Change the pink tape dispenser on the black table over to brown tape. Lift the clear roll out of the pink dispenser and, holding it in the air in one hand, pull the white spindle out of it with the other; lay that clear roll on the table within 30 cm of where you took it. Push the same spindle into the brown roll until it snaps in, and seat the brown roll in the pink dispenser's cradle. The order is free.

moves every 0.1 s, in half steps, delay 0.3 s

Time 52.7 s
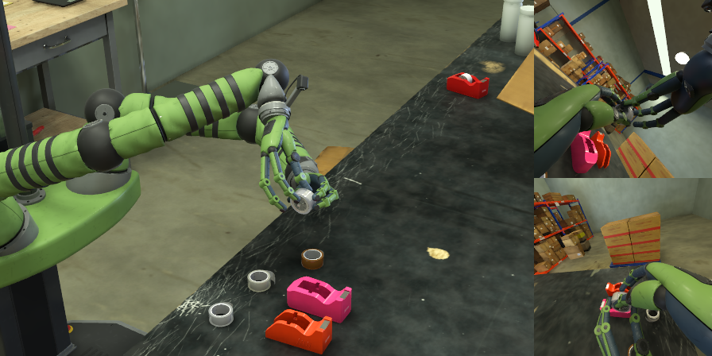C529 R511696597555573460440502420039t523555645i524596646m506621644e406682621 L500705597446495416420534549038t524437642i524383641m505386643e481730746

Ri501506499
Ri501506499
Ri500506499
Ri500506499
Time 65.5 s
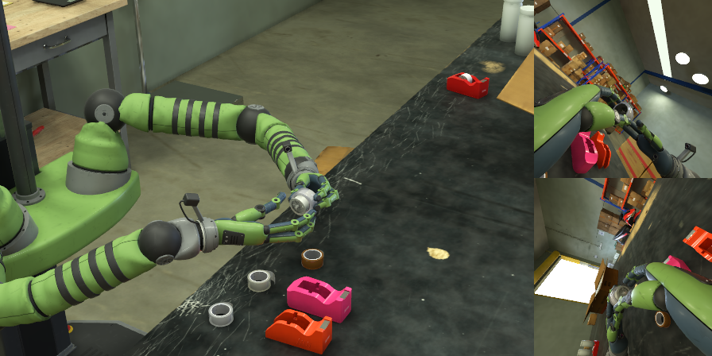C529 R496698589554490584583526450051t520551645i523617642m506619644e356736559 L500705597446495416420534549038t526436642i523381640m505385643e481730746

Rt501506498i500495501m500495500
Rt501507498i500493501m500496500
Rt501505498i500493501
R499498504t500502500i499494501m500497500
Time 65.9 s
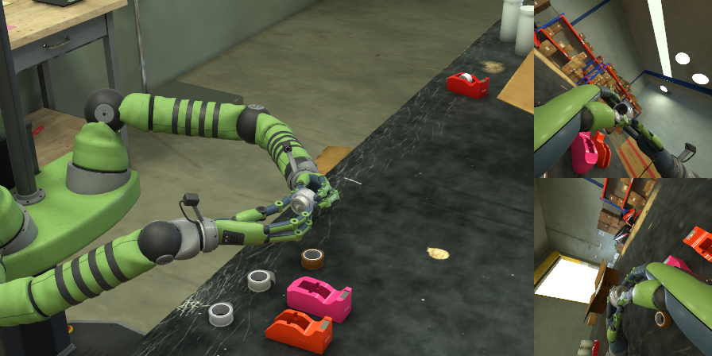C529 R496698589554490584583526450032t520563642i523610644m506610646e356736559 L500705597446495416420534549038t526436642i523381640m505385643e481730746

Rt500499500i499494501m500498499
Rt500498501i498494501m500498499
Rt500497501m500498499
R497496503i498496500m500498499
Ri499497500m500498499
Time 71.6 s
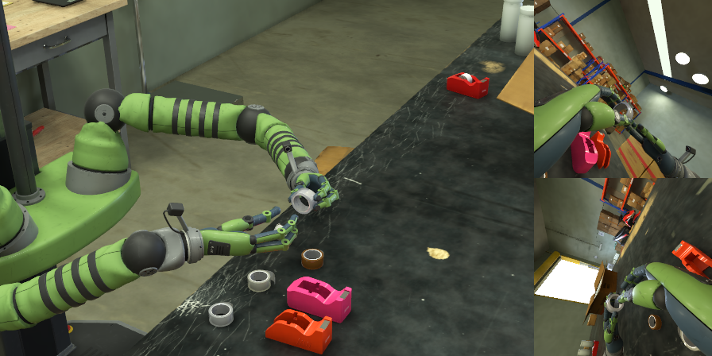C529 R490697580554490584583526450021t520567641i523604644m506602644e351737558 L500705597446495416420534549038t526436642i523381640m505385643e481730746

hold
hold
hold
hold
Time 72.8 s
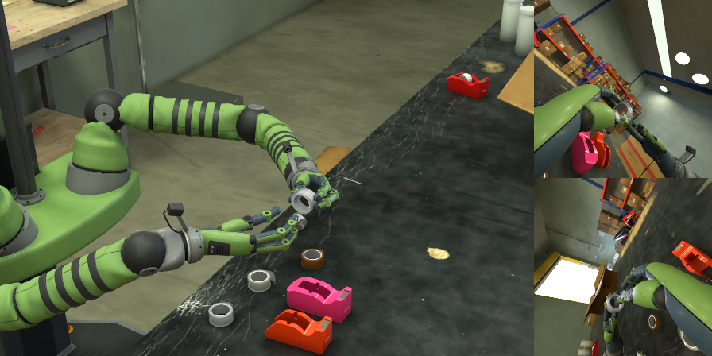C529 R490697580554490584583526450021t520567641i523604644m506602644e351737558 L500705597446495416420534549038t526436642i523381640m505385643e481730746

hold
R490494490500506503500 L503502508507500496500t501484493i500511503m501507501
R480488475497512509500e471474487 L510506515514500491500
R464480457493520513500 L518510525525498485500
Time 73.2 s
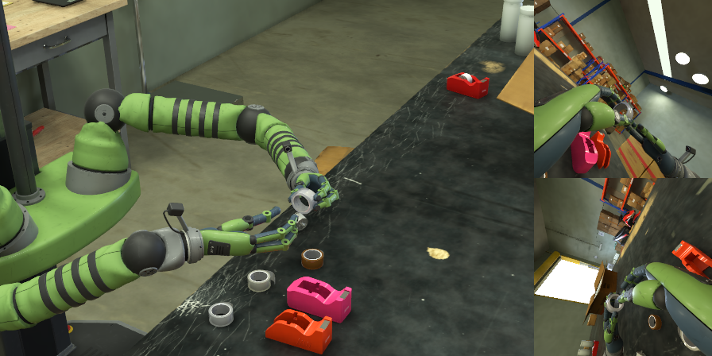C529 R490697580554490584583526450021t520567641i523604644m506602644e351737558 L500705597446495416420534549038t526436642i523381640m505385643e481730746

R452474443491528519500 L522514532535498481500t501483492i500510503
R446472432491532521500 L528516537542496476500
R442472428489536523500e415386480 L529516539545496476500t501488495i500506502
R442472428488536524500e422390489 L532516539546496475500
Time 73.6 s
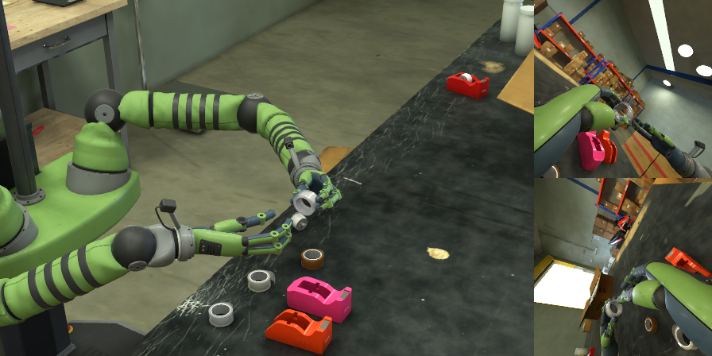C529 R486696574562496579576529442021t520567641i523604644m506602644e344730554 L503708600447508416422533552039t525437643i523381641m505385643e481718750

R444472431488534524500e431394498 L532516539546496475500
R452474440491530521500 L531516537545496473500
R463480454493524516500 L531516537545496473500
R478488474 L529516536546496475500
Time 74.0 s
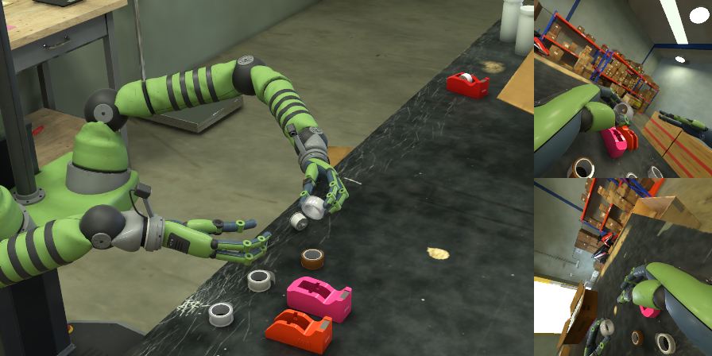C529 R479693563574507567561534428021t520567641i523604644m506602644e333716551 L507712605450532419424530558039t526437643i523381640m505385643e479698752

R488492486 L528514535546496475500
R496496496499502501500 L528514532546494475500
L526514530545496473500
L526514530545496473500
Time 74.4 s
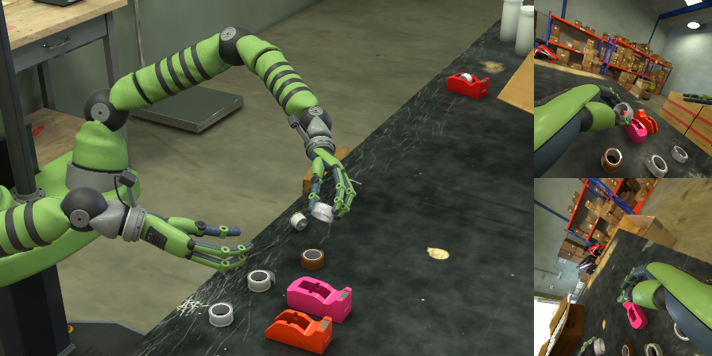C529 R474690555581516556548536420021t520567641i523604644m506602644e324703552 L512717611458558430427525564039t526437643i523381640m505385643e471676748

L526516530545496473500
L525518529546496475500
L523518528546496475500
L522518526546496475500
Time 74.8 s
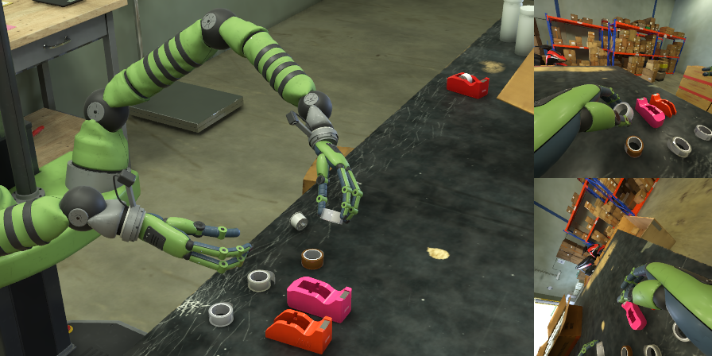C529 R473690554581517556548536420021t520567641i523604644m506602644e324702552 L518722618471581449429517568039t526437643i523381640m505385643e460659737

L523520525545496473500
L523522525545496473500
L523522522545496473500
L519524521542496476500
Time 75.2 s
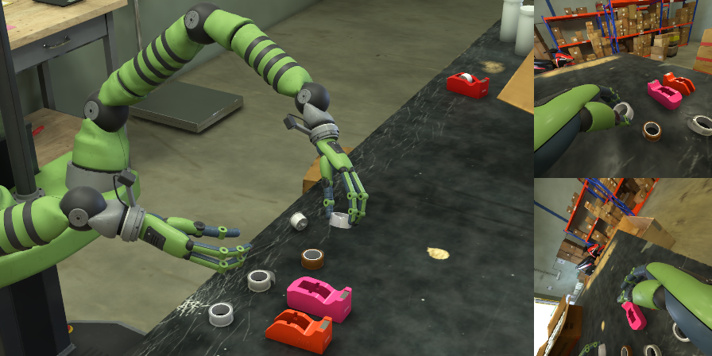C529 R473690554581517556548536420021t520567641i523604644m506602644e324702552 L523726623483594471429509570039t526437643i523381640m505385643e452652726

L516526518536498479500
L510532512525498485500
R499496504 L506536508
L503540506
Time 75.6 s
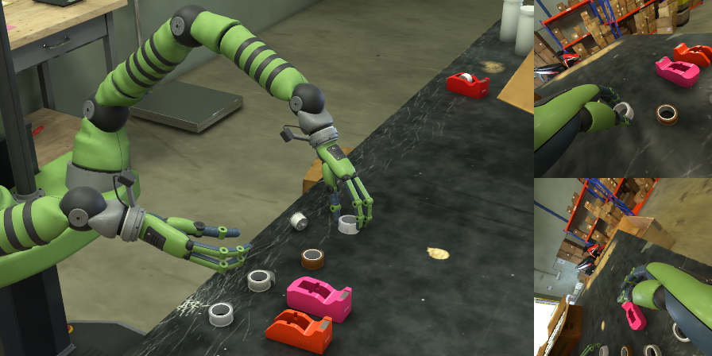C529 R473690554581517556548536420021t520567641i523604644m506602644e324702552 L527730627495600491428503570039t526437643i523381640m505385643e447651717

L502542504
L500536503
L500528503
L497516503
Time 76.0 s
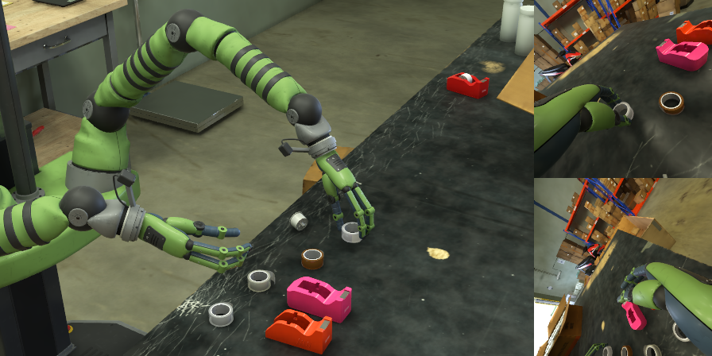C529 R473690554581517556548536420021t520567641i523604644m506602644e324702552 L528736628500600500428500569039t526437643i523381640m505385643e445652711

L497508503
hold
hold
hold
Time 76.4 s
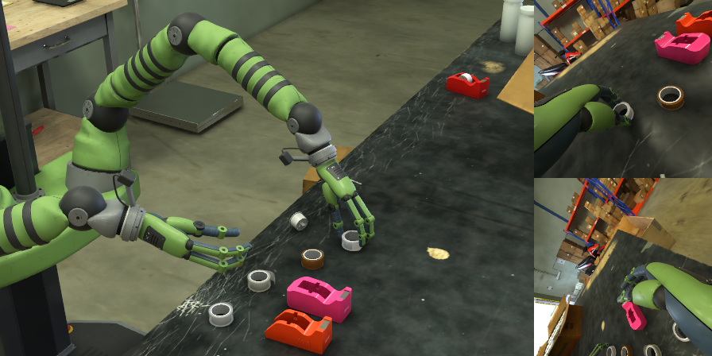C529 R473690554581517556548536420021t520567641i523604644m506602644e324702552 L528741629500600500428500569039t526437643i523380640m505385643e446654710

hold
hold
L502498504
R500498506
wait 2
R500498503 L499498504
hold
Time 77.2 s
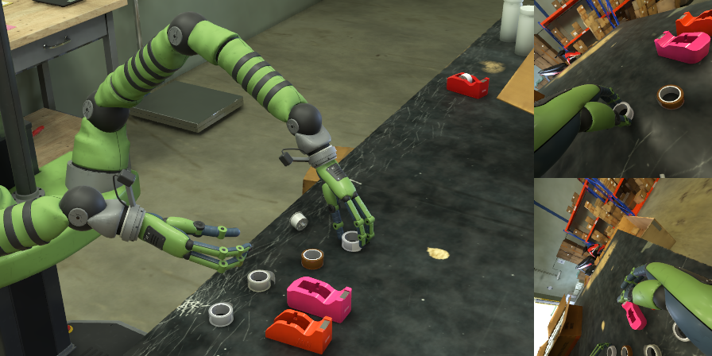C529 R473690554581517556548536420021t520567641i523604644m506602644e324702552 L528741629500600500428500569039t526437643i523380640m505385643e446654710

hold
Lt498513504i501501501m500494499
Li501503502m500493499
Lt499513504
Li500499500
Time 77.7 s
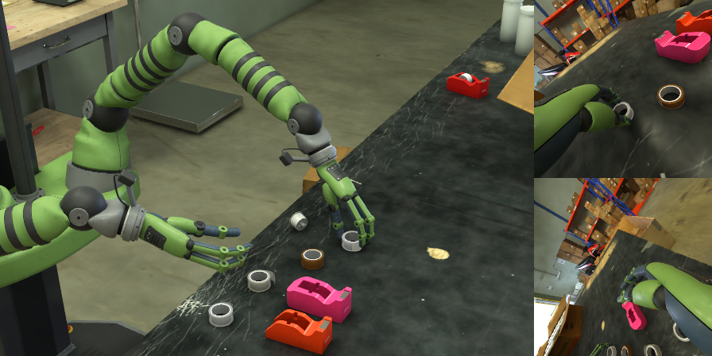C529 R474690554581517556548536420021t520567641i523604644m506602644e324701552 L528741629500600500428500569039t526437643i523380640m505385643e446654711

Lt500499500m500499501
Lt500499500i500497499
Lm501500501
Lt500499500
hold
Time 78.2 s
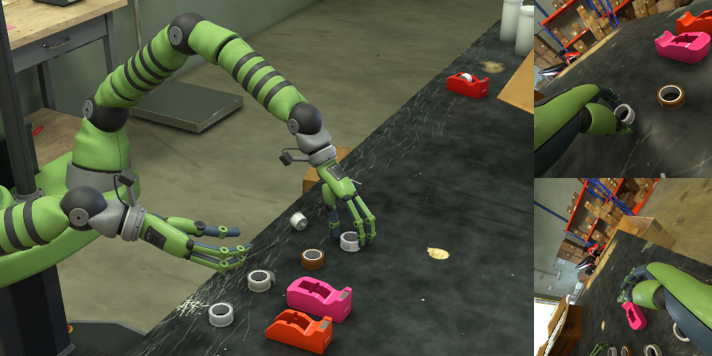C529 R474690554581517556548536420021t520567641i523604644m506602644e324701552 L528741629500600500428500569055t524450647i524381642m505378643e446654711

hold
Lt500499500
hold
Lt500499500
hold
L500492503t500499500
L500480503
L499464504t500499500
L494450506497498500500
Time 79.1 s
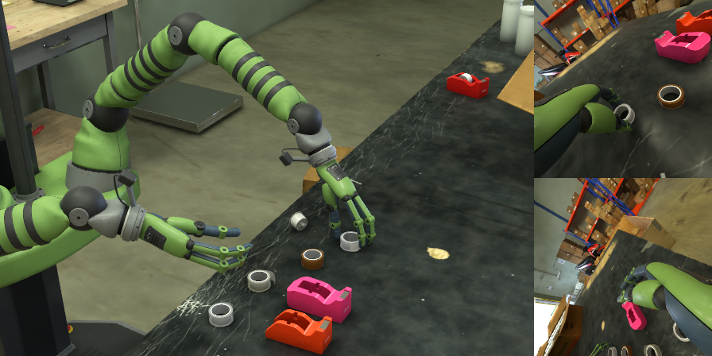C529 R474690554581517556548536420021t520567641i523604644m506602644e324701552 L528741629500600500428500569054t525448646i524380641m506378643e446654711

L485446513490492499500t500499500
L472452523480484501500
L458462532472476501500
L453470538463472501500
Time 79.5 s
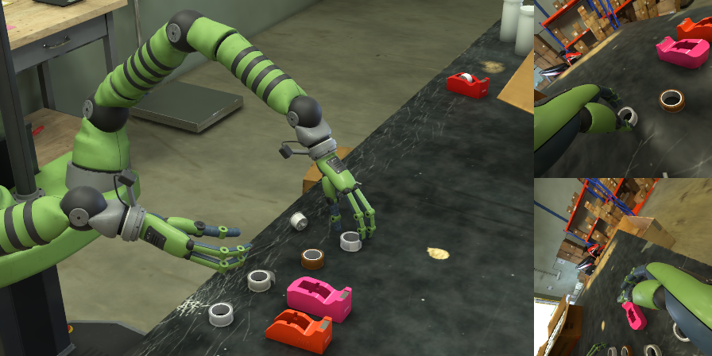C529 R474690554581517556548536420021t520567641i523604644m506602644e324701552 L528734629500600498427501568053t525447646i524380641m506378643e444651712

L449474540460468501500t500499500
L447476541460468501500
L446476540460468501500
L447474538460468501500
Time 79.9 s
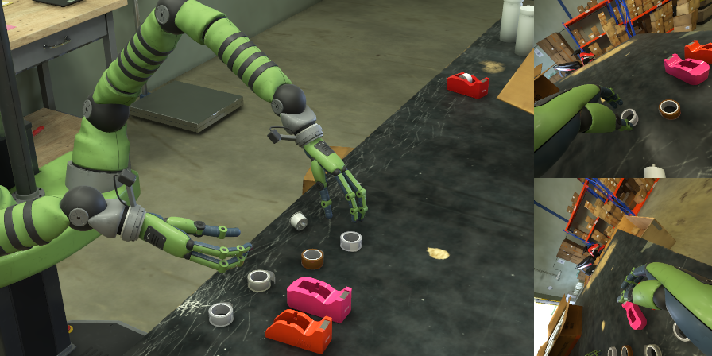C529 R474690554581517556548536420021t520567641i523604644m506602644e324702552 L522729633501599483419511558052t525446646i524380641m506378643e438643719

L446476537460468501500
L447476535460468501500
L447484533460468501500
L450496530460468501500t500499500
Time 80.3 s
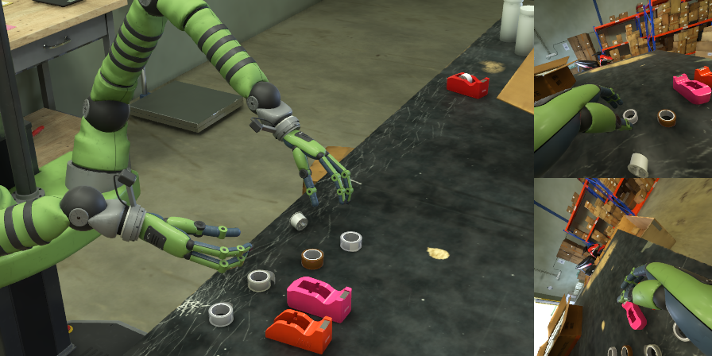C529 R474690554581517556548536420021t520567641i523604644m506602644e324702552 L512725638507591459410523536051t525445646i524380641m506378643e425632727

L453510527460468501500
L455520524460468501500
L455524524460468501500t500501500
L457526522462468500500
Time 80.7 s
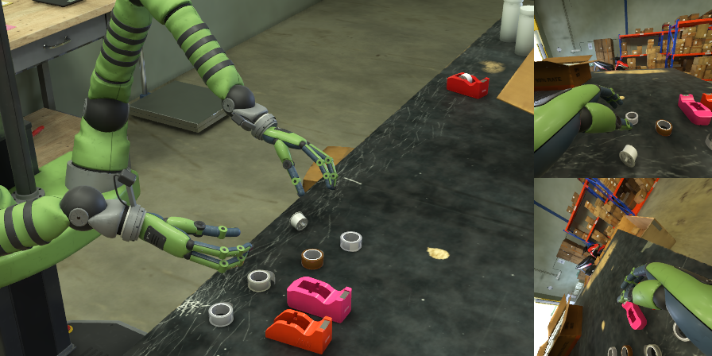C529 R474690554581517556548536420021t520567641i523604644m506602644e324702552 L505723641515581444405528516051t525445646i524380641m506378643e418629729

L455526521462468500500
L455526518460468501500t500503500
L455524518460468501500
L458524518460468501500t500503501
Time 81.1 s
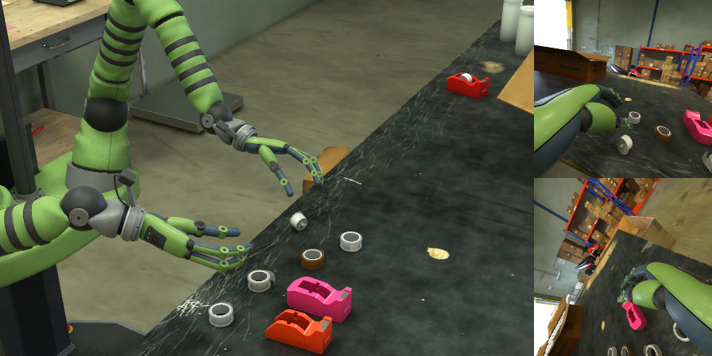C529 R474690554581517556548536420021t520567641i523604644m506602644e324702552 L498726644528565430405529489052t525446646i524380641m506378643e415628727

L464530512460468501500t499505501
L473538505459470500500t499504500
L484544499465472500500t500501500
L493542493470476499500t500502500
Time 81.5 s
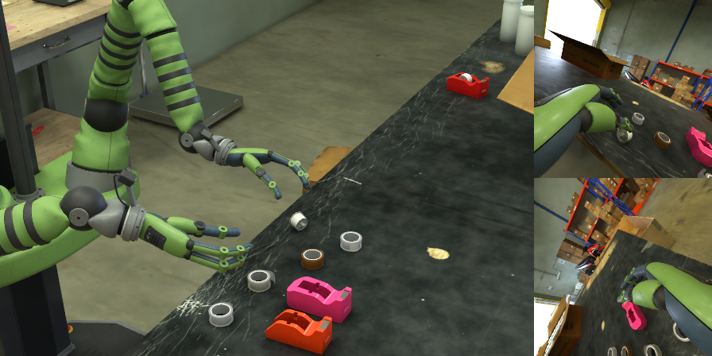C529 R474690554581517556548536420021t520567641i523604644m506602644e324702552 L493729645540551423408524469055t525449646i524380641m506378643e415630721

L497532494479482499500t500503500
L500518497t500503500
L500508500494496500500t500503500
Lt499504500
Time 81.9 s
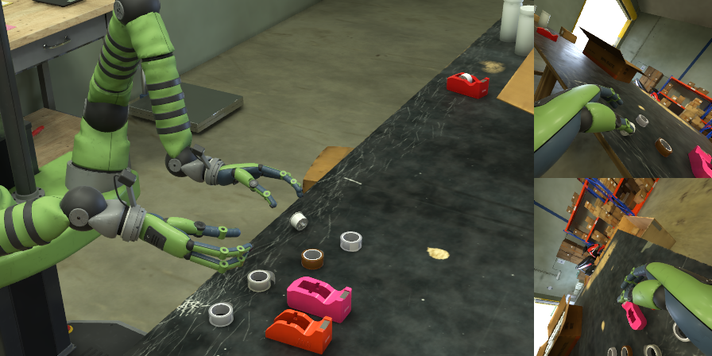C529 R474690554581517556548536420021t520567641i523604644m506602644e324701552 L491736644553534422415516450060t524454646i524380641m506378643e417637705

hold
Lt499503500
L501498501
L506504494
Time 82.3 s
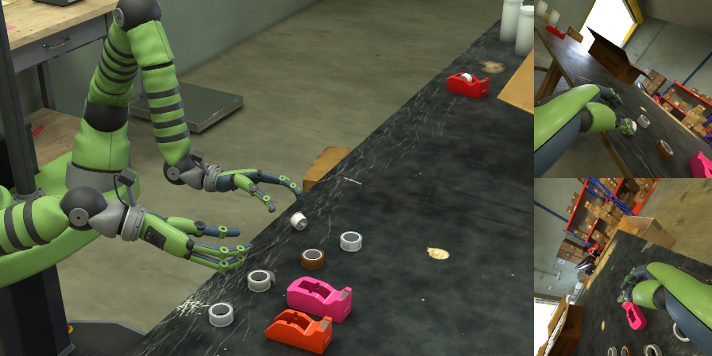C529 R474690554581517556548536420021t520567641i523604644m506602644e324701552 L491737644554532422416515448064t523458646i524380641m506378643e418639703

L512512484
L516522474e505526466
L519524468e506530462
L520522467e506528464
L520516470e508524472
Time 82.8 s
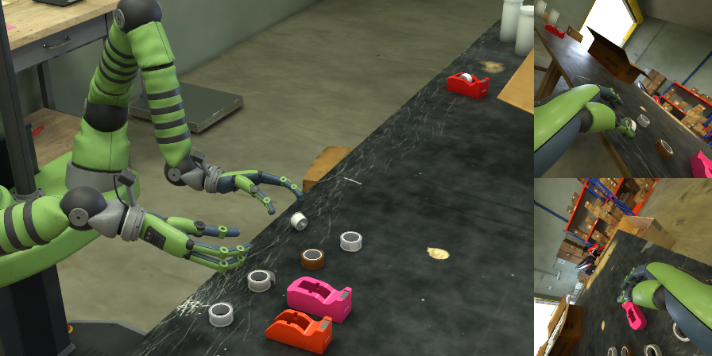C529 R474690554581517556548536420021t520567641i523604644m506602644e324702552 L492738642554533422416515448066t523460646i524380641m506378643e419641701

L518514475
L516510480
L511506488
hold
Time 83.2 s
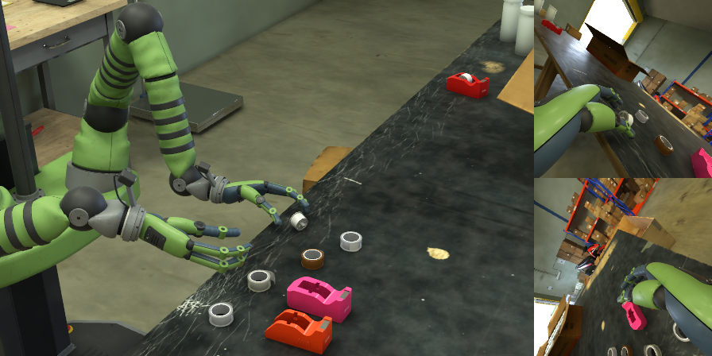C529 R474690554581517556548536420021t520567641i523604644m506602644e324702552 L495741637554533422416515448066t523460646i524380641m506378643e419644697

hold
hold
Lt497488498i499507502m500507501
Lt497487498i500507502
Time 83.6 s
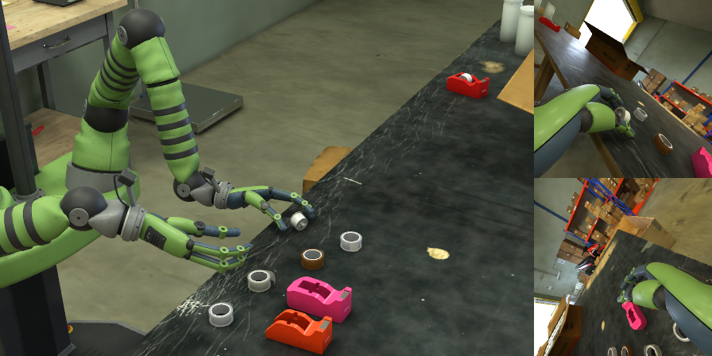C529 R474690554581517556548536420021t520567641i523604644m506602644e324702552 L497743634554533422416515448066t523460646i524380641m506378643e420646695

Lt498487498i500507502m500507501
Lt499488497i500507501m500507501
Lt500490498i500506501m500507501
Lt500490497i500505501m500507501
Li500504500m500506500
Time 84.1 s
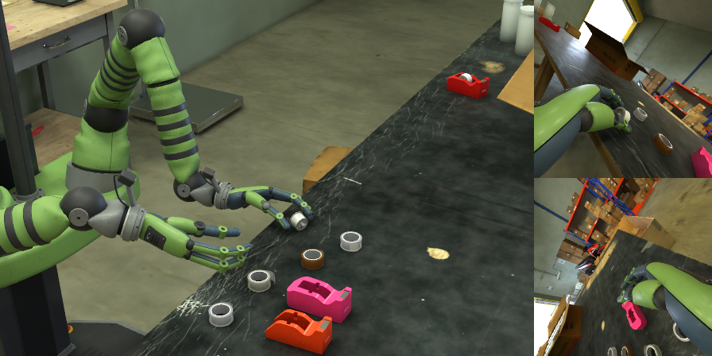C529 R474690554581517556548536420021t520567641i523604644m506602644e324702552 L497743634554533422416515448045t520446644i524387643m506386644e420646695

Lt500494498m500505500
Lt501493497i499504500m500506500
Li498506501m501507500
Li498507501
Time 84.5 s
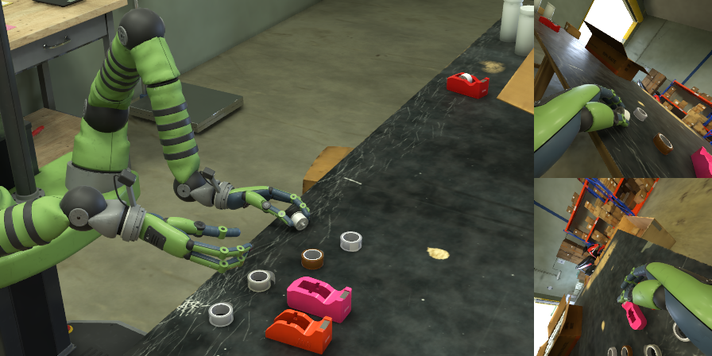C529 R474690554581517556548536420021t520567641i523604644m506602644e324702552 L497743634554533422416515448030t520437642i524393644m506392645e420646694

Lt500494498
Li499507501
Lt499493498
L499494501
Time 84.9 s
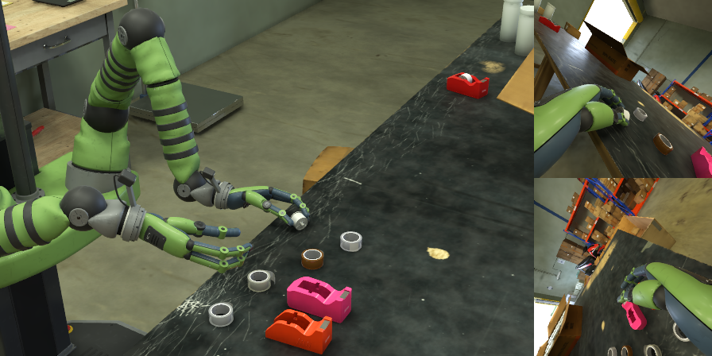C529 R474690554581517556548536420021t520567641i523604644m506602644e324702552 L498743634554533422416515448027t520437641i523395644m506394645e420646695

L499482501
L499468501
L500454503501502501500
L500448503507508501500
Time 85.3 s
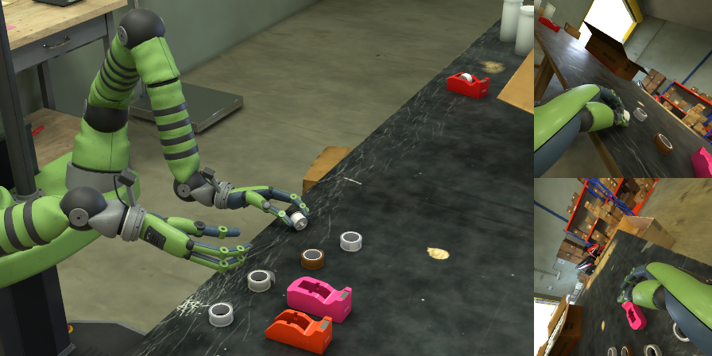C529 R474690554581517556548536420021t520567641i523604644m506602644e324702552 L497743634554533422416515448027t519437642i523396644m506395645e420646695

L500446500517518500500
L500446497525528499500
L501446496531534499500
L503448494534536499500
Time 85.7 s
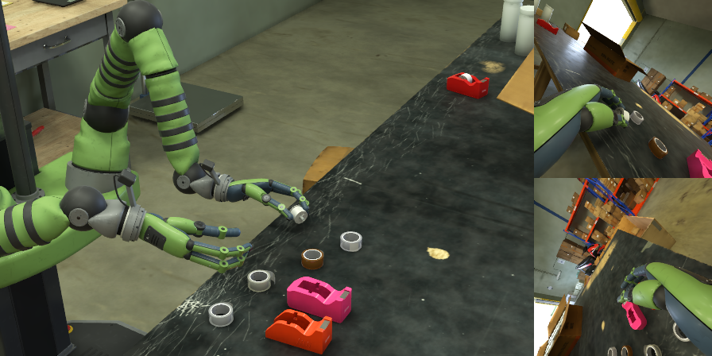C529 R474690554581517556548536420021t520567641i523604644m506602644e324702552 L497737634553534422415515449027t518437642i523396644m506395645e419642699

L504452493534536499500
L507460490534536499500
L508470486534536499500
L511478483534536499500
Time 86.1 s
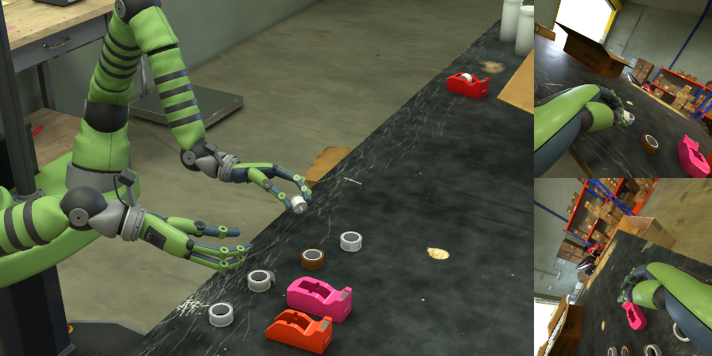C529 R474690554581517556548536420021t520567641i523604644m506602644e324702552 L497729633540546421408522467027t518437642i523396644m506395645e417634712

L512482478534538499500
L515482478534538499500
L514482477534538499500
L514482477534536499500
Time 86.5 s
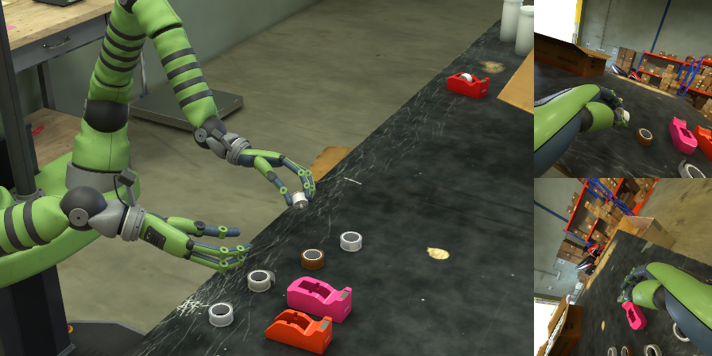C529 R474690554581517556548536420021t520567641i523604644m506602644e324702552 L498725630522563426404527494027t518437642i523396644m506395645e417631722

L515482476534536499500
L515482476534536499500
L516480474534536499500
L518480473534536499500
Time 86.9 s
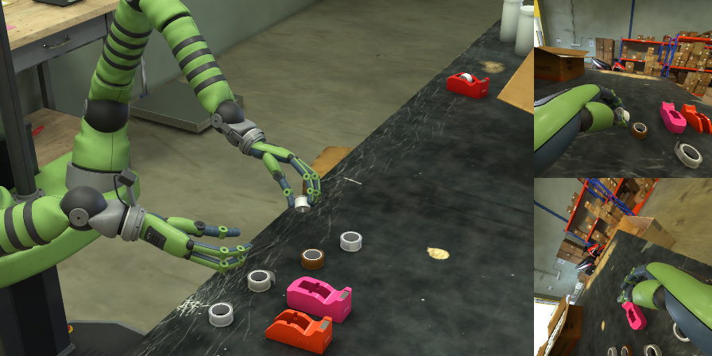C529 R474690554581517556548536420021t520567641i523604644m506602644e324702552 L499723626509575435405526517027t518437642i523396644m506395645e420631725

L516480471534536499500
L518486470532534498500
L516498468528532499500
L515518467525528499500
